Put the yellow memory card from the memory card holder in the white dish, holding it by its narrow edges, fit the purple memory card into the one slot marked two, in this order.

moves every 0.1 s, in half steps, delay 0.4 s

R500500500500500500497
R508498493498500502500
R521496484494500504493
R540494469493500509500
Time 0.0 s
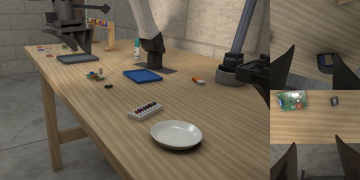C521 R459540434502600500567499426075 L559541326500600502568501427075

R562494451489500511490
R583490429485498515500
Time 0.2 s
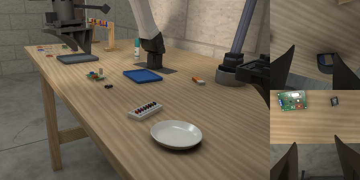C521 R459540433502600500567499426072 L559541326500600502568501427075

R598488414479500520489
R607490405478500524500
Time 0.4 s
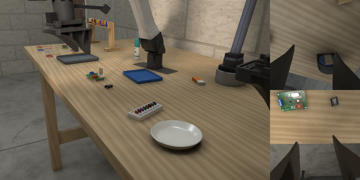C521 R460540433502600500568499426065 L559541326500600502568501427075

R613494401476502524490
R614500399476504524500
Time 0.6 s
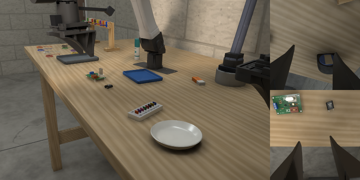C521 R465541430502600500569498428055 L559541326500600502568501427075

R612508399476506524492
R607518403478508522500
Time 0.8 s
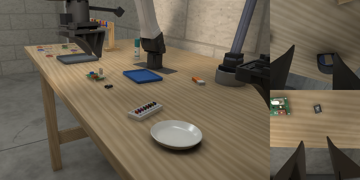C521 R472541424499600496571498430044 L559541326500600502568501427075

R599530408480508522500
R586538415481508520500
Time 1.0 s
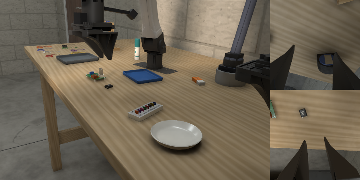C521 R482541418495600492573498432034 L559541326500600502568501427075

R572550424483508517500
R557566435487508515500
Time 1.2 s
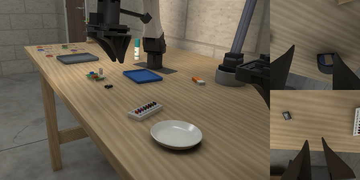C521 R491542411491599488575499434026 L559541326500600502568501427075

R546582444491508515497
R533586457493508513497
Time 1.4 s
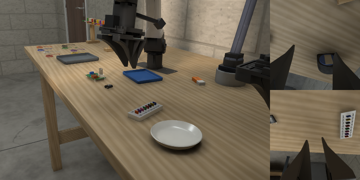C521 R499544405488598484576499435026 L559541326500600502568501427075

R523574464
R514554473
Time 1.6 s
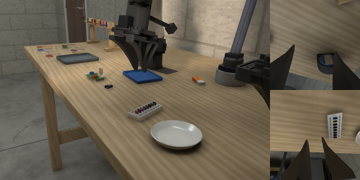C521 R505545399484596479576498435026 L559541326500600502568501427075

R506536477494506506500
hold
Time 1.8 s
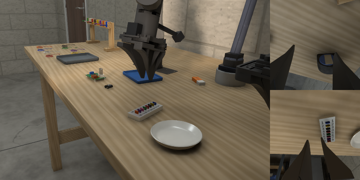C521 R509550396482596478576499435023 L559541326500600502568501427075

hold
hold
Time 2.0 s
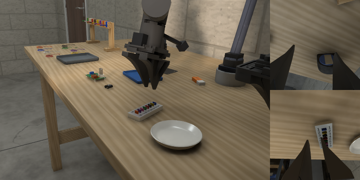C521 R511554394480595477576500435023 L559541326500600502568501427075

R500522502
hold
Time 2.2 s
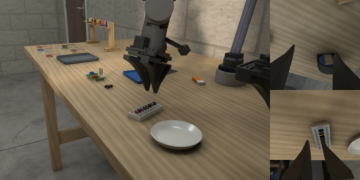C521 R512555393479595475575499434023 L559541326500600502568501427075

hold
hold
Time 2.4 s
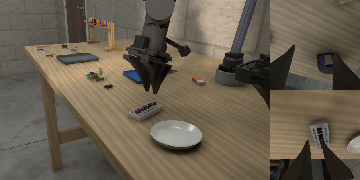C521 R511555392479594474575498434023 L559541326500600502568501427075

hold
R502524498502500502500
R503528492498498502500
R505534486496498502500
R504538480492498505500
R504532472492498505500
R503524464490498505500
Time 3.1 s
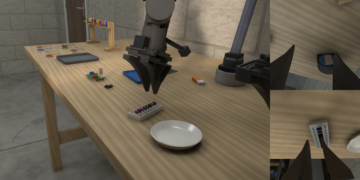C521 R511555391479594473575498434023 L559541326500600502568501427075

R501520466
hold
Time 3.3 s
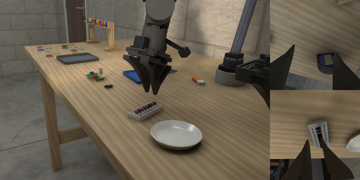C521 R511556391478594472575498434023 L559541326500600502568501427075

hold
hold
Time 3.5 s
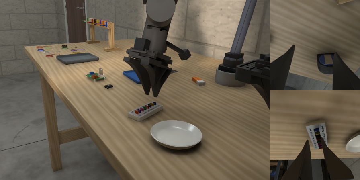C521 R512557389478593470575496434023 L559541326500600502568501427075

hold
hold
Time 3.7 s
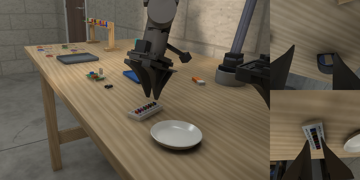C521 R512558388478592468575495435023 L559541326500600502568501427075

hold
hold
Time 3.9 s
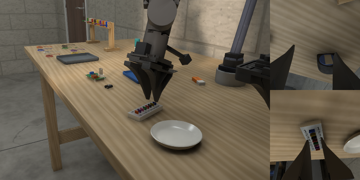C521 R512559387478592468575495435023 L559541326500600502568501427075

hold
R506514494502494500500
R508520497504490498500
R510522499506490498500
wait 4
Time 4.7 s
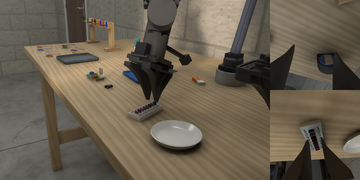C521 R512559387478592468576495435023 L559541326500600502568501427075

hold
R508514497502494498500
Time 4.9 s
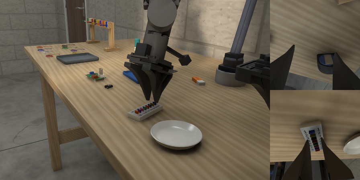C521 R512559387479592468577496436023 L559541326500600502568501427075

hold
hold
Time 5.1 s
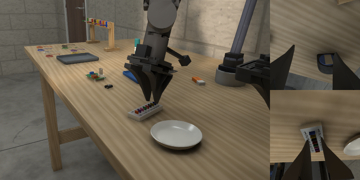C521 R512560387479593469577496436023 L559541326500600502568501427075

R506518498504496498500
R504524498506498500500
R504528500
R504532500508498499500
hold
R504520498
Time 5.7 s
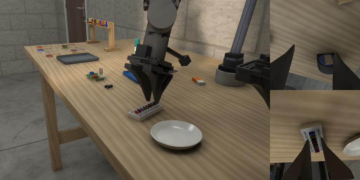C521 R512560387479593469577496436023 L559541326500600502568501427075

hold
R504516498504498500484
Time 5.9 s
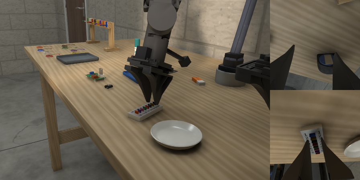C521 R512561387479593470577497436023 L559541326500600502568501427075

hold
hold
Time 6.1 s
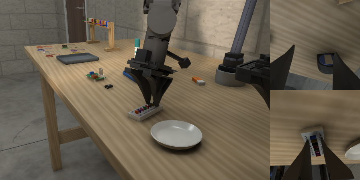C521 R512562388479593471577497436023 L559541326500600502568501427075

hold
hold
R506516496502498498497
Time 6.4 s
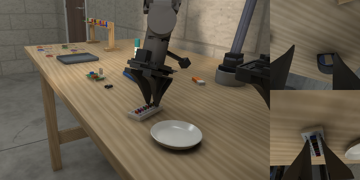C521 R512562388479593471577497436017 L559541326500600502568501427075

R506516496502498498497
R506516496502498498497
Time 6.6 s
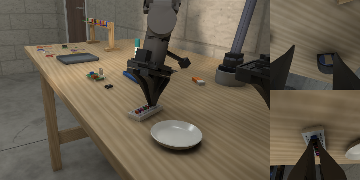C521 R512562388479593471577497436010 L559541326500600502568501427075

R506516496502498498497
R504500496500498498497
R504470494496500500497
R502446494494502496497
R504426496493504491497
R505416492493506483497
R509418485490510473497
R510428473489514465497
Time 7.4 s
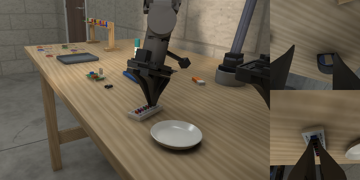C521 R512562388479593471577497436010 L559541326500600502568501427075

R509446459489518457497
R514460447488518451497
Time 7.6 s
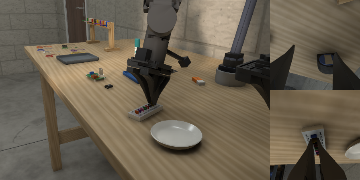C521 R512561388479594471577497436010 L559541326500600502568501427075

R521476434486518447497
R526498428488516445497
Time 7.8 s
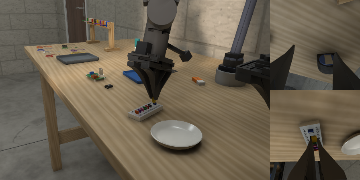C521 R512556387482594470576494436010 L559541326500600502568501427075

R531510429489516443497
R530510423487516441497
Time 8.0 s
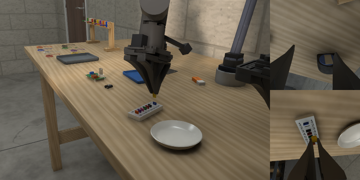C521 R512552385488594468573487433010 L559541326500600502568501427075

R527502416483518441497
R527498410481518441497
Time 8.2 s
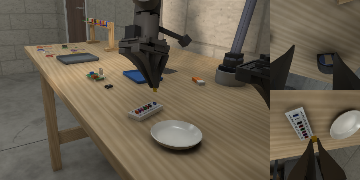C521 R512547380496593463569476432010 L559541326500600502568501427075

R529500405482518445497
R531512407486514455497
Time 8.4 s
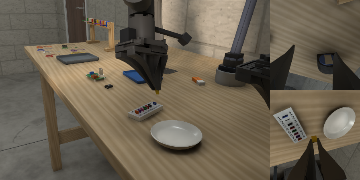C521 R513549376505592462564468430010 L559541326500600502568501427075

R533524415495510466497
R532530425498506478497
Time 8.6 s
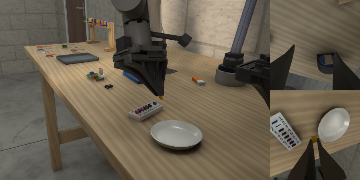C521 R515550372514590460557459429010 L559541326500600502568501427075

R527528438501504488497
R523522456
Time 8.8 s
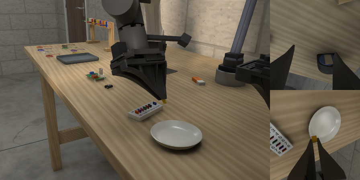C521 R516550367522587455549450428010 L559541326500600502568501427075

hold
hold
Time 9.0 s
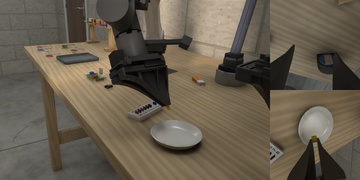C521 R517551361528584453543445428010 L559541326500600502568501427075

hold
hold
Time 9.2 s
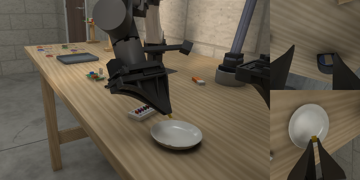C521 R518553356530582452540443428010 L559541326500600502568501427075

R510514499506502494497
R510514499506502494497
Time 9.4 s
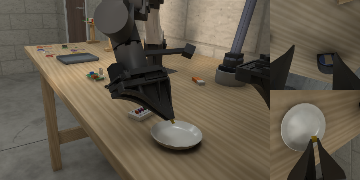C521 R519554353530582451540442429010 L559541326500600502568501427075

R510514499506502494497
R510514499506500496497
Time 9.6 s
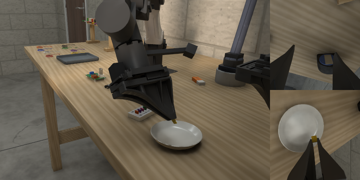C521 R520553353530582451540442429010 L559541326500600502568501427075

R510514499506500496497
R510514499506500496497
R510514499504500496497
R510514499504500496497
R510514499504500496497
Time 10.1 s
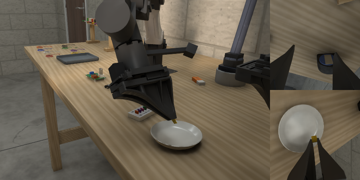C521 R520553353530582451540443428010 L559541326500600502568501427075

R510516499504500496497
R506526502504498496497
R504538502502498496497
R504552504502498494497
R505568508502496494497
R507572509504496494497
R506564506502496494497
R502554500500496494497
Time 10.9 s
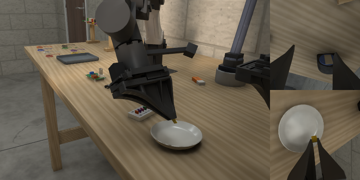C521 R520553353530582451540442428010 L559541326500600502568501427075

R500548500500496496514
R500544502
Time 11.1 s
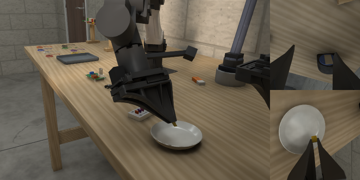C521 R519556353530582451539442428010 L559541326500600502568501427075

R498538504502496496500
hold
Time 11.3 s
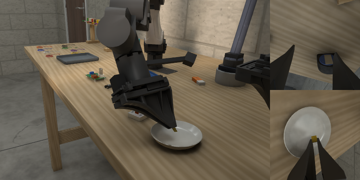C521 R520559354531582452539443428010 L559541326500600502568501427075

hold
hold
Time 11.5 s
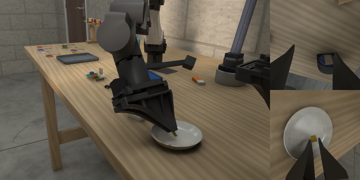C521 R520561353532581451539442429024 L559541326500600502568501427075

R494486504498498500500
R490444503494498504500
